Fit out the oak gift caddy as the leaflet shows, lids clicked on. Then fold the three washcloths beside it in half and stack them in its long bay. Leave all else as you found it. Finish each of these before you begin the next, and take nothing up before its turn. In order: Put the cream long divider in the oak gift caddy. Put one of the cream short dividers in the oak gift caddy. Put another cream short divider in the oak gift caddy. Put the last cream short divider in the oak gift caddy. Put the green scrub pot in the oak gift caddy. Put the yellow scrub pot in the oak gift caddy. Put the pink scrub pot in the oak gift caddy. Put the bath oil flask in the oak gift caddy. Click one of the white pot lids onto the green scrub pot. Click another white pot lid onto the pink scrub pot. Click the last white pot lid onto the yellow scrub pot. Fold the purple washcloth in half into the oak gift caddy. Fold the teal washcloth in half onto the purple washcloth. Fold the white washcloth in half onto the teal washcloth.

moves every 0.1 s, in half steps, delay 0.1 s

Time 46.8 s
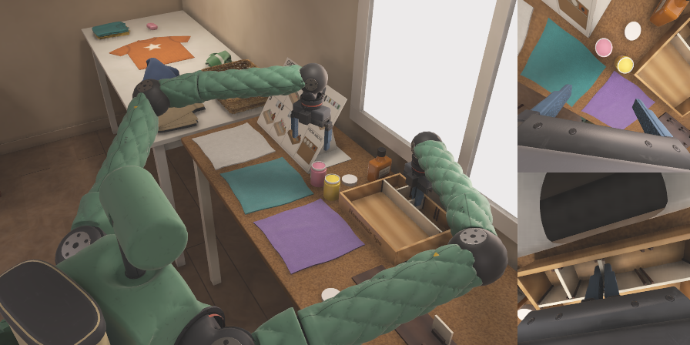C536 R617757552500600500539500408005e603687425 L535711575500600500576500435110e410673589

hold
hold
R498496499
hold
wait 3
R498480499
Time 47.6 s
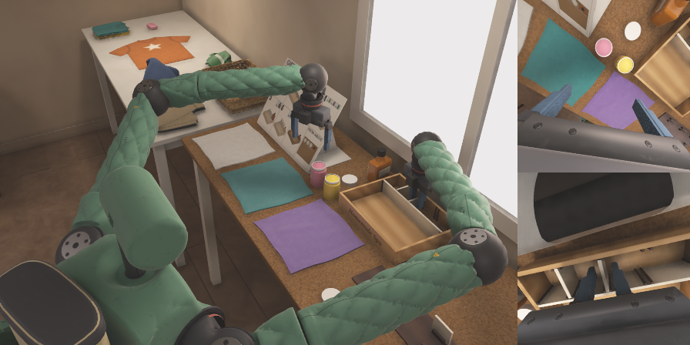C536 R617757551500600500539500408028e603687425 L534711575500600500576500435110e410673589

R498460499
R498436499
R497422494500498500500e490478515
R493424476500490500500e495476497
R492434452498482499500e503482474
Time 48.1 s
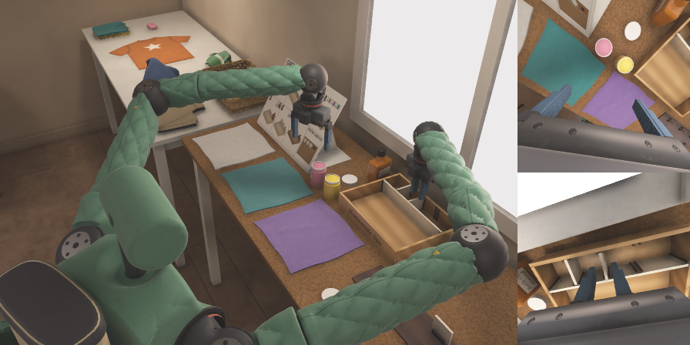C536 R618746551500600500540500408028e603683424 L535711575500600500576500435110e410673589

R490462426500472500500e515498449
R488480409500464500500e519506428
R488496397499460502500e521514420
R485498398499460502500e518516421
R485498398499462502500e516518422
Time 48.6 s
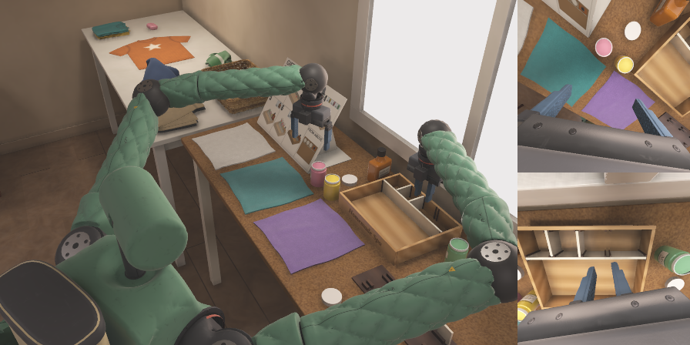C536 R615737533501600500562500422028e606679405 L535710575500600500576500435110e410673589

R485498398498462499500e512520420
R486496401498462499500e509522421
R484496400499460502500e506522419
R484496397499460502500e502522417
R484498400499462502500
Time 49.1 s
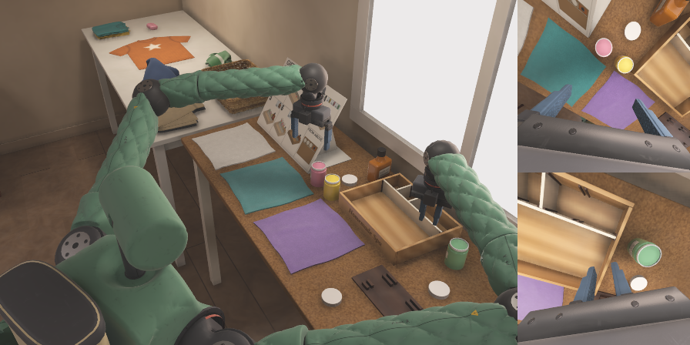C536 R612737506501600500585500448028e609683379 L535711575500600500576500435110e410673589

R484498400497462501500
R486496401498462499500
R486496401500460500500
R484496400499460502500e486528417
R484496400497462501500e483526415
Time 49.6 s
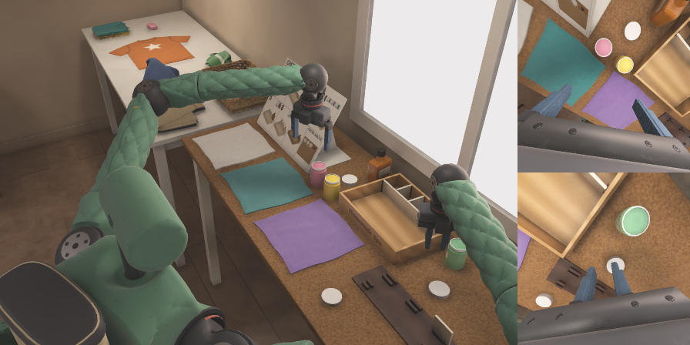C536 R609737481501600501598499480028e607691354 L535711575500600500576500435110e410673589

R485496403497462501500e482532421
R485498398499462502500e476536418
R484498400500462500500
R484496400500462500500
R485498403497462501500
